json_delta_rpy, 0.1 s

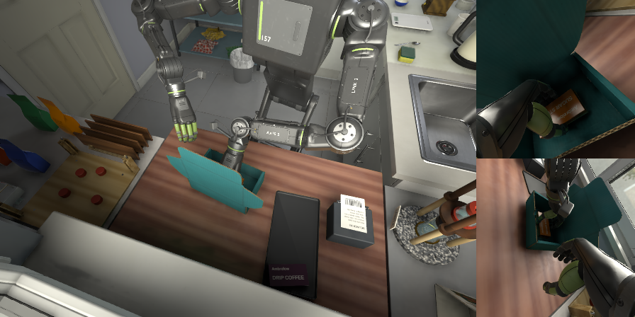R 405 -195 133, 15 -9 -98, 53 84 1, 58, tips 15 10 125, 21 83 125, 4 83 125, -12 84 122, -28 86 110. L 466 0 37, -1 -1 -100, -100 -4 1, 53, tips 15 -10 125, 21 -78 126, 4 -78 125, -13 -77 121, -27 -90 109. Base. Camera 782 245 770, -48 -29 -83, -50 86 -1

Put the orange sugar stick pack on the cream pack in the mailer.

{"left": {"position": {"x": -0.1, "y": 0.3, "z": -0.3}, "grip": 0.40, "thumb": {"thumb_x": -0.5, "thumb_y": 7.0, "thumb_z": 1.0}, "index": {"index_x": 0.1, "index_y": -3.1, "index_z": 0.6}, "middle": {"middle_x": -0.1, "middle_y": -1.9, "middle_z": 0.3}, "ring": {"ring_x": -0.2, "ring_y": -1.0, "ring_z": 0.5}}}
